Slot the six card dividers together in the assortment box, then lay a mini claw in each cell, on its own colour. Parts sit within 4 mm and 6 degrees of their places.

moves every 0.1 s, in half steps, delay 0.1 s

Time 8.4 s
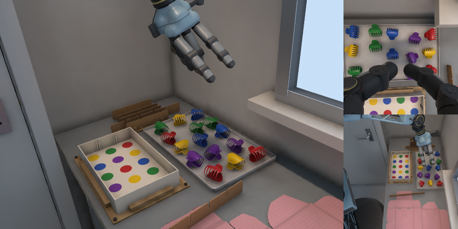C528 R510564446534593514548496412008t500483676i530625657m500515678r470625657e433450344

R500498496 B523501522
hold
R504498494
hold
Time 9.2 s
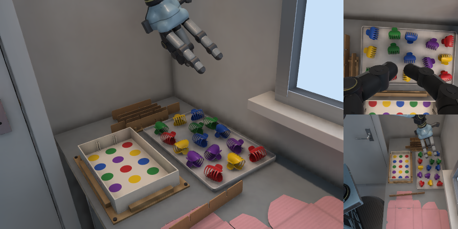C528 R505564458534593516552496415008t500483676i530625657m500515678r470625657e433450355

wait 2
R501500502
R499502507
R499506512498500501500
R497510517496500502500
R497514521
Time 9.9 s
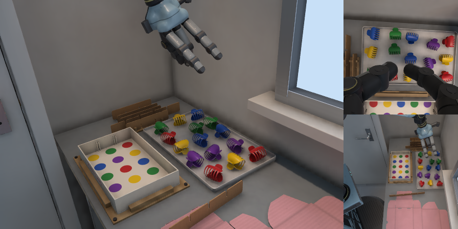C528 R505564459533593516552496415008t500483676i530625657m500515678r470625657e434450356

R497514529497500504500
R496518531497500504500
R496522536496500504500
R493526539496500504500
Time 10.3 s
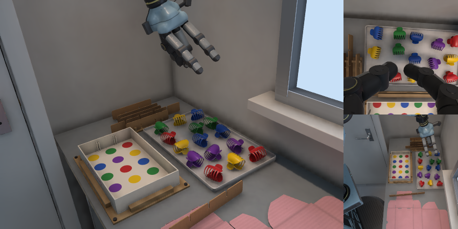C528 R504568465531594514552495415008t500483676i530625657m500515678r470625657e435454362

R490526543496500504500
R491532545496500504500e520536544
R490534547494500505500e523540545
R489538548494500505500
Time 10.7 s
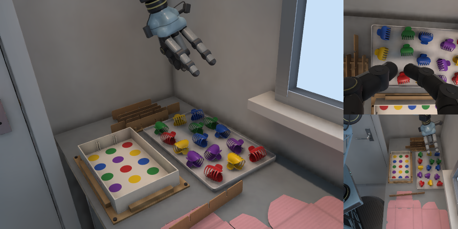C528 R502573473528595510552493415008t500483676i530625657m500515678r470625657e438461371

R486540547495500507500
R483542547495500507500
R487542545495500507500
R484544544495500507500
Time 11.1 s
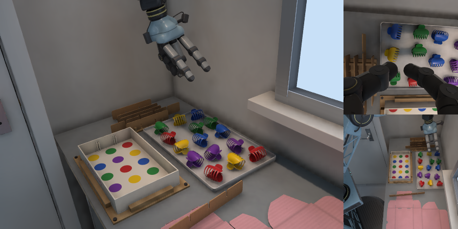C528 R499582483524597505552492415008t500483676i530625657m500515678r470625657e442470381

R482546540496500509500e523552542
R481546539494500510500e526552538
R484546535496500509500
R481544534496500509500
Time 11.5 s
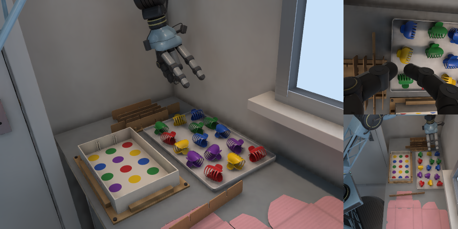C528 R496591492518598500553491416008t500483676i530625657m500515678r470625657e446481390

R481542530496500509500
R485540528496500509500
R485538523497500508500
R486534521496502506500
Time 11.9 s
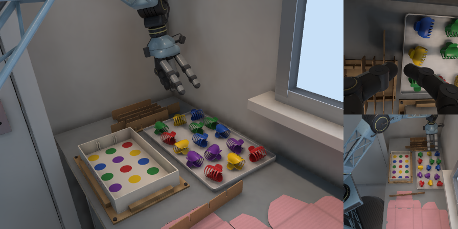C528 R492600498512599496553491416008t500483676i530625657m500515678r470625657e448492398

R488530517496502506500
R489528514496500506500
R492524511498500505500e514528511
R493518508
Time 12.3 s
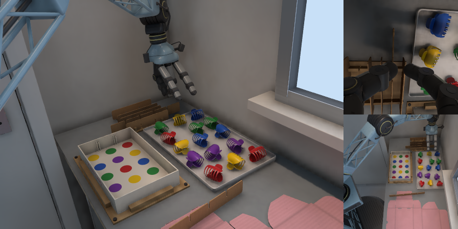C528 R489607502507600494553491416008t500483676i530625657m500515678r470625657e450501402

R495512507499500503500
R497508504499500503500
R498506501
hold
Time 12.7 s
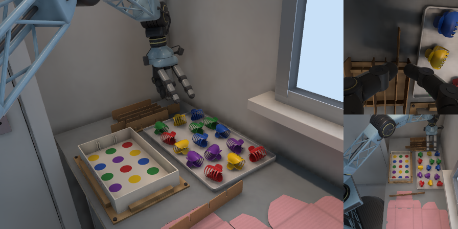C528 R488610503505600492553491416008t500483676i530625657m500515678r470625657e451504404

hold
hold
hold
R506504504
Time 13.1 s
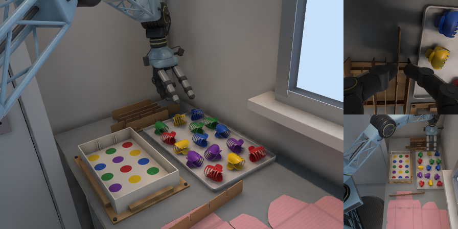C528 R488610503505600493553491416008t500483676i530625657m500515678r470625657e451504404

R512508505
R514510506
R512508505
R506506504
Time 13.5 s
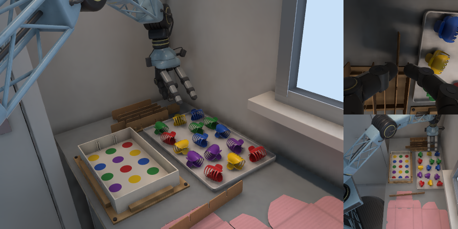C528 R490611504505600492553491416008t500483676i530625657m500515678r470625657e452507405

hold
hold
R500498500
R499500498
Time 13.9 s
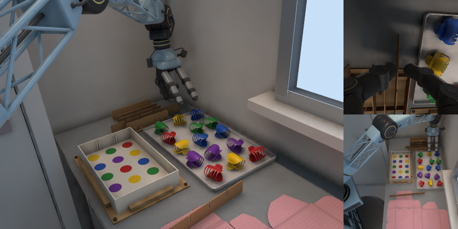C528 R490612505505600493553491416008t500483676i530625657m500515678r470625657e453508405

R489500492
R473498482
R442498464
R418502449
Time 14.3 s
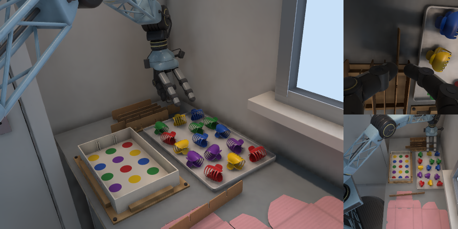C528 R487612502505600493553491416008t500483676i530625657m500515678r470625657e451505404

R418518449
R437536460
R469546478
R487538493
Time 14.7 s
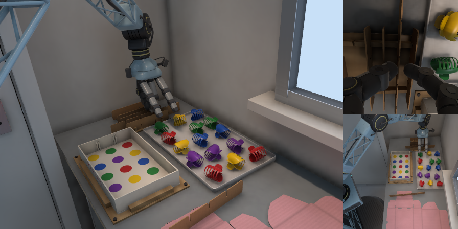C528 R472618493505600493553491416008t500483676i530625657m500515678r470625657e443493400

R499520498
R500512500
Rt500497502m500503502
Rt500496502m500504502
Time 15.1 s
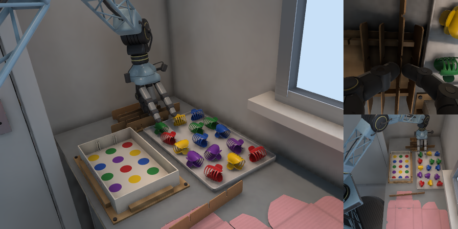C528 R471620493505600493553491416002t500486675i530625657m500511677r470625657e443494401

Rt500498502m500503502
Rt500502501m500499501
Rt500503501m500498501
Rt500499501m500502501
Rt500506497i500497503m500490495r500497503
Rt500514492i500493506m500477487r500493506
